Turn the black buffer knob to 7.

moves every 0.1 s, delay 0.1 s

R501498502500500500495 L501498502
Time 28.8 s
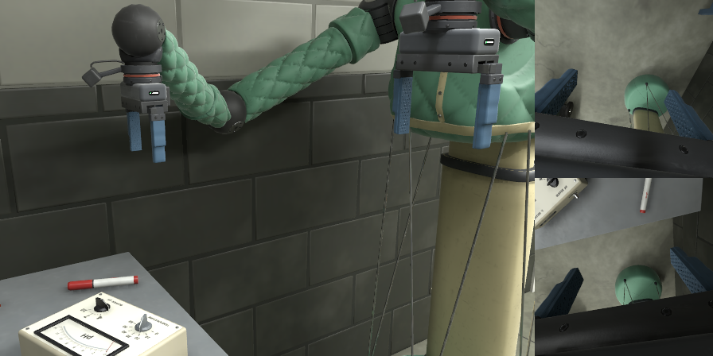C514 R448547474500600500445500583110e476540588 L557527405500600500445500583110e674520401

R499501494500495500500e496487492
R496507483500488500485e490473489
R493513472500479500500e488461483
R491517463499470500489e493461472
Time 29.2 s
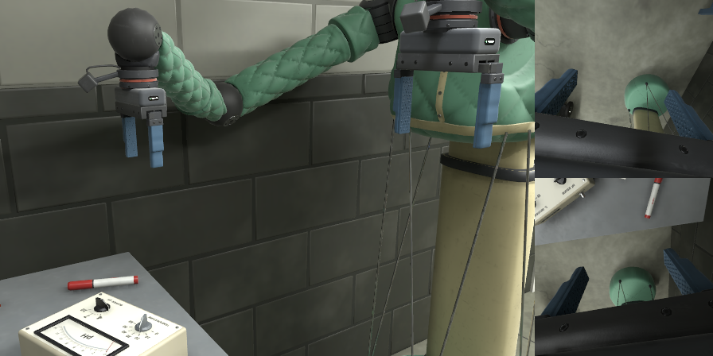C514 R447550468500600501435499576095e473535587 L557527405500600500445500583110e674520401

R490520459499464500500e503471461
R491522459499462500489
R492523460499460500500
R492524463499459500489
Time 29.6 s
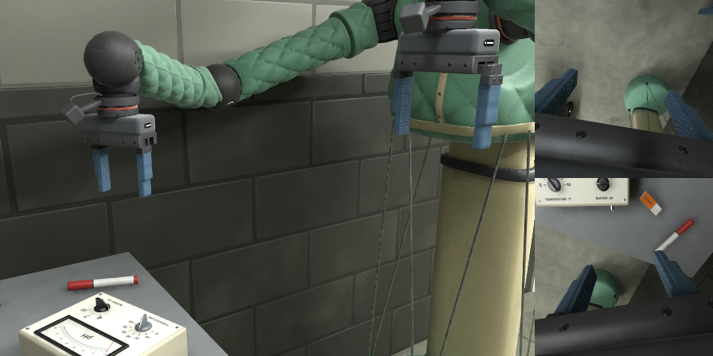C514 R443560450500600501405500531073e473522574 L557527405500600500445500583110e674520401

R493525468499459500500
R494525472499459501500
R495524477499460501500 L500498502
R496523479499460500500
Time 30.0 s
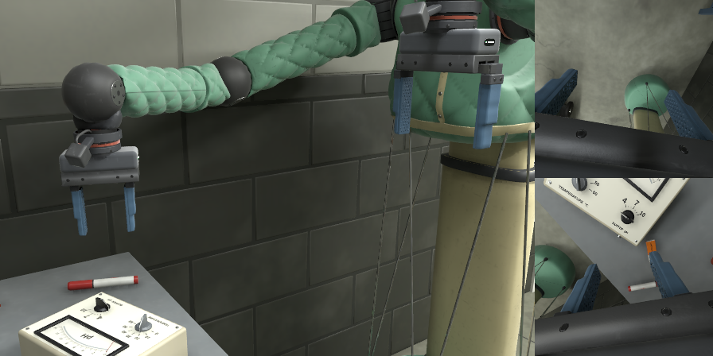C514 R439571435501600501405501470062e480517558 L557527405500600500445500583110e674520400

R497520485499464500500
R499518489499467501497
R500514493499475501497
R501509497500483500500
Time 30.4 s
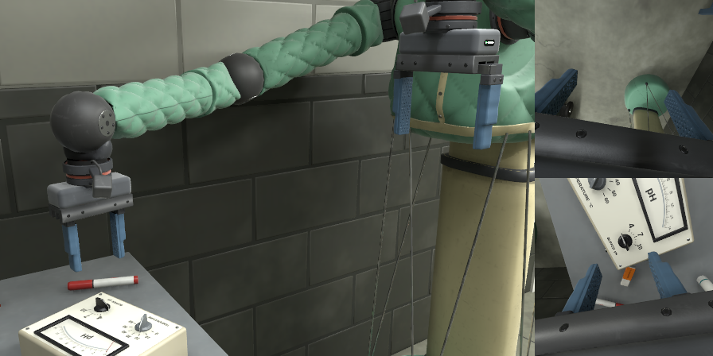C514 R438581428501600501432501427059e488515547 L557527405500600500445500583110e673520401

R501505500500489500500
hold
R502498502
hold
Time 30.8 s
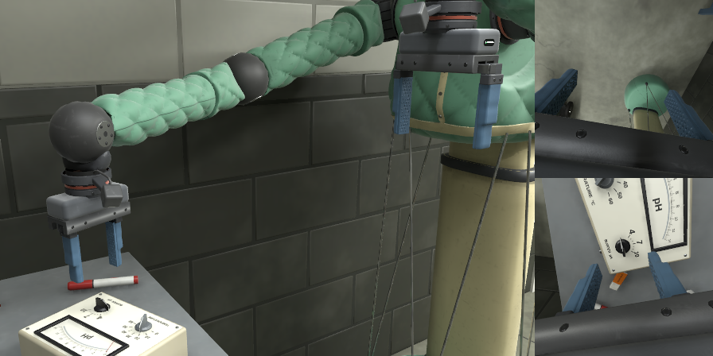C514 R438583427501600501442501419059e491515543 L557527405500600500445500583110e673520401

R502498502499500500484
R503503503
R503511505500501500465
R502517505
R502520504
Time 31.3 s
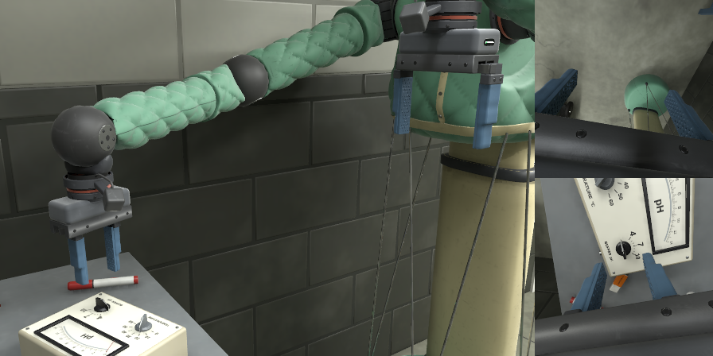C514 R438586427501600500442501419036e491516544 L557527405500600500445500583110e673520400

R503517504
R502514504
R502508504
R503504504
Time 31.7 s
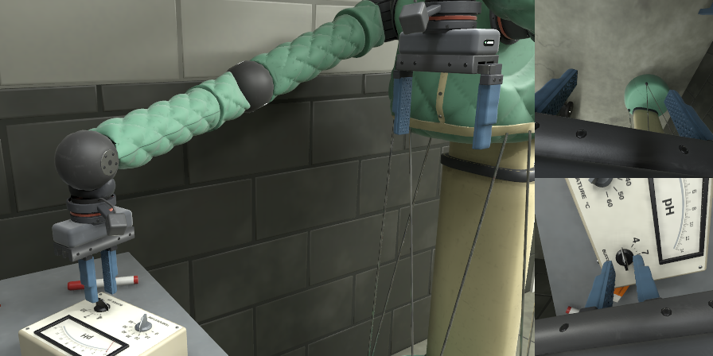C514 R438594428501600501441501419024e494519542 L557527405500600500445500583110e673520400

hold
R502498503
R502497503500501500476
hold
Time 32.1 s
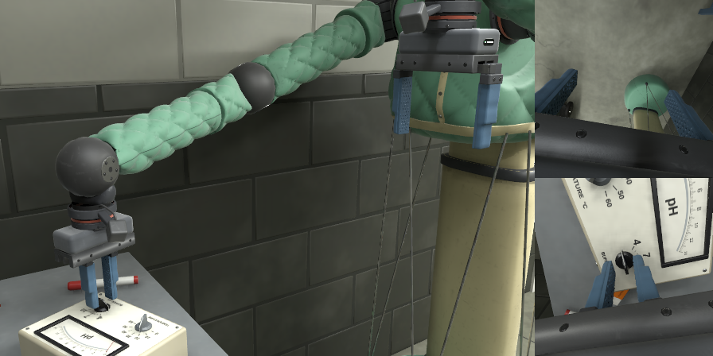C514 R438596428501600501441501419024e494520541 L557527405500600500445500583110e673520400

hold
hold
hold
hold
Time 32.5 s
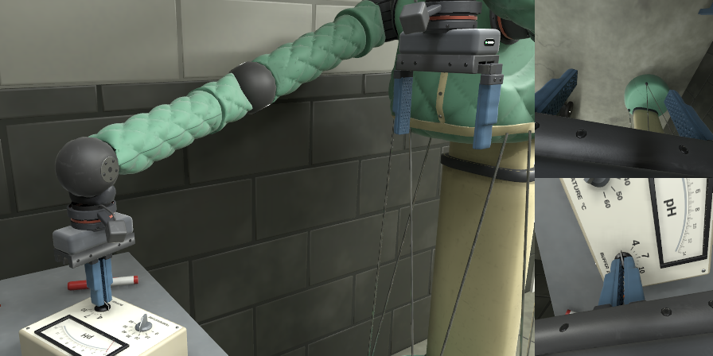C514 R438596428501600501441501419004e495520541 L557527405500600500445500583110e673520400

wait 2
R502497505
R502496506
Re512489484
hold
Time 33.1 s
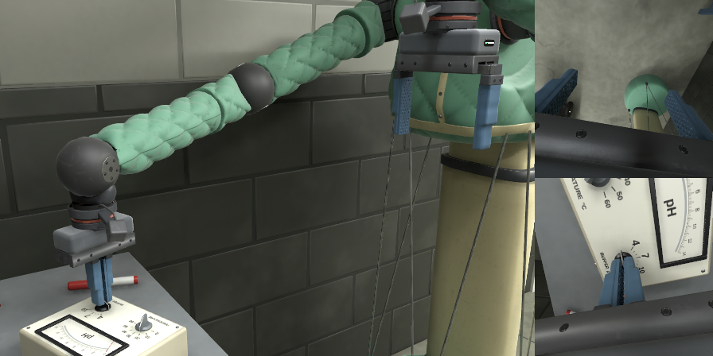C514 R438596428500600500441501419004e494520542 L557527405500600500445500583110e673520400

hold
hold
R501496504500514500500
R501496504500530500500
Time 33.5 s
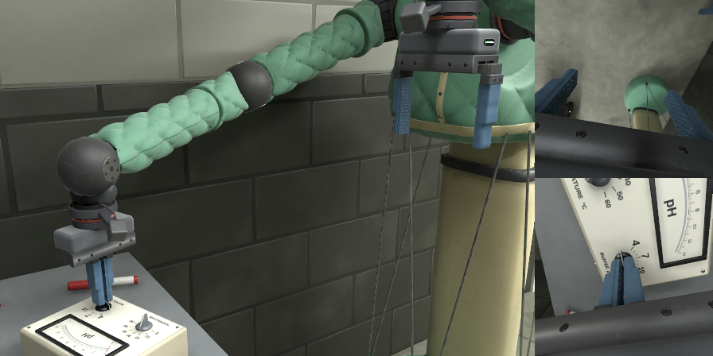C514 R438596428501600500438501421004e493519543 L557527405500600500445500583110e673520400

R501496504500540500500
R502496504500547500500
R502496504500550501500
R502496504500550500500
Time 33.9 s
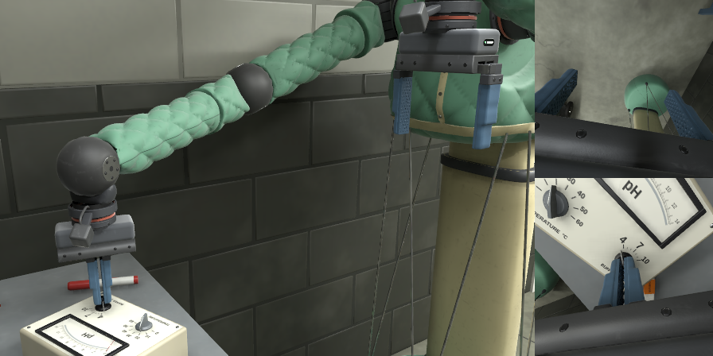C514 R438596428500600500402500482004e493521543 L557527405500600500445500583110e673520400

R502496503500547500500
R502496503500545500500
R502496503500536500500e517488475
R502496503500527500500e516487476
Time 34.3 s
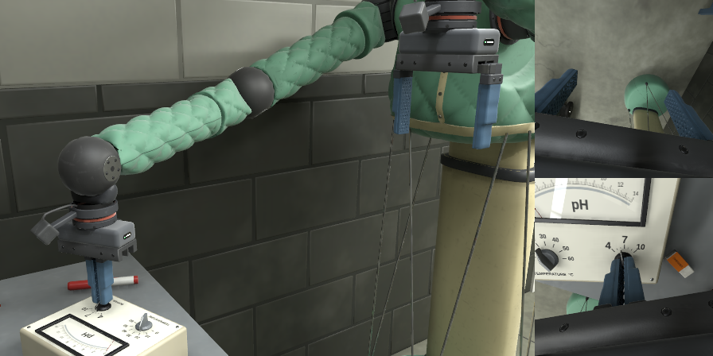C514 R438596428500600500409500540004e494523543 L557527405500600500445500583110e673520400

R502496503500515500500e516489476
Re515489477
hold
hold
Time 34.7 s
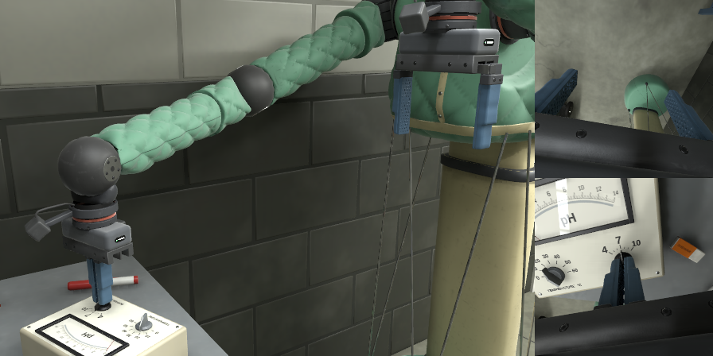C514 R438596428500600500418500557004e494522543 L557527405500600500445500583110e674520400

R502496503500500500520
hold
hold
hold
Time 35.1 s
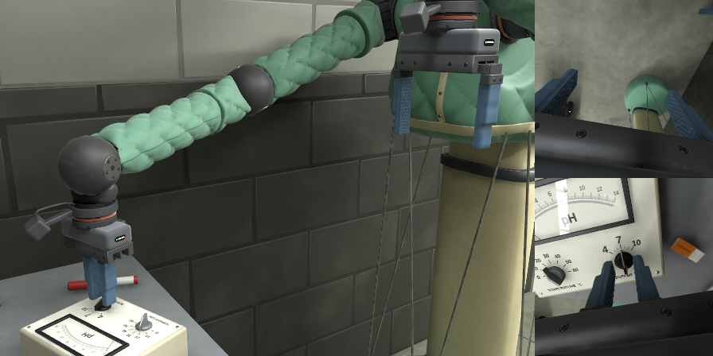C514 R438596428500600500418500557024e494521543 L557527405500600500445500583110e674520401

R501496503500500500526
R501485503
R502472503500500500540
R503460506499500500540
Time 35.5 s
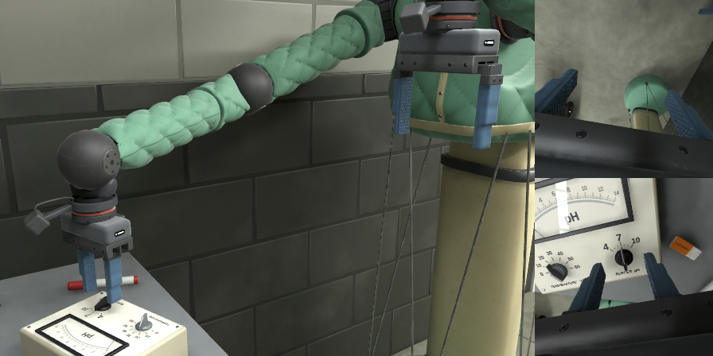C514 R438592428500600500418500557060e493521543 L557527405500600500445500583110e673520401

R506454509499500500539
R508453512
R510456512
R509467511
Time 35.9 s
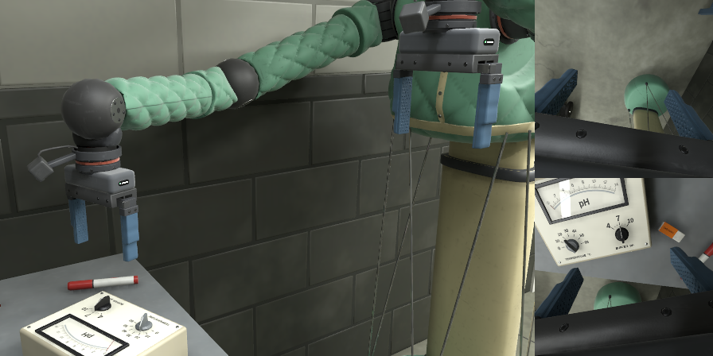C514 R441573432499600499418500557110e485518552 L557527405500600500445500583110e674520401

R506478509
R504489505
hold
hold
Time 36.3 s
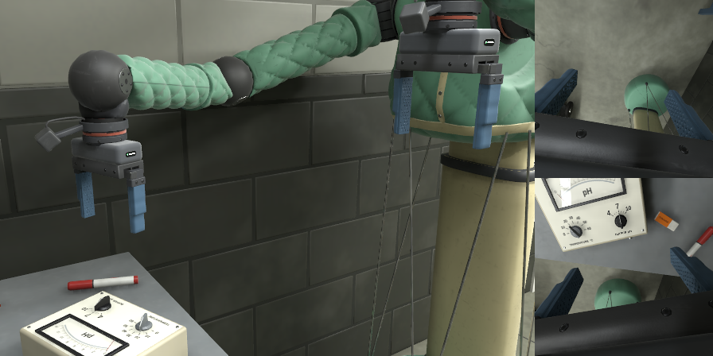C514 R443566434500600500418500557110e481517557 L557527405500600500445500583110e674520401

L501498502
hold
hold
hold
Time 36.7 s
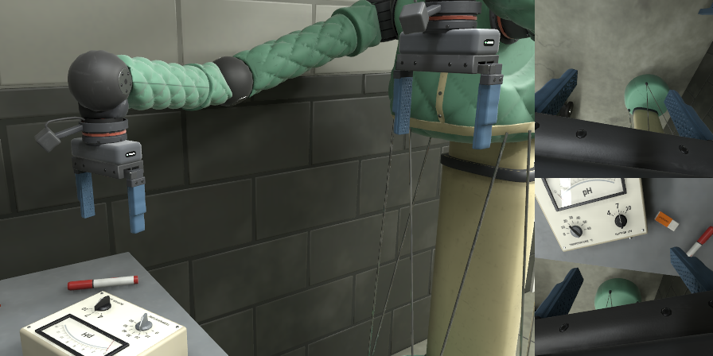C514 R443566434500600500418500557110e481517557 L557527405500600500445500583110e674520401

hold
hold
hold
hold
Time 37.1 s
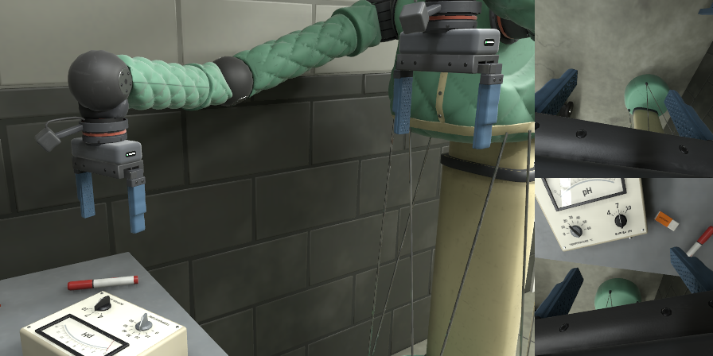C514 R443566434500600500418500557110e481517557 L557527405500600500445500583110e674520401

done
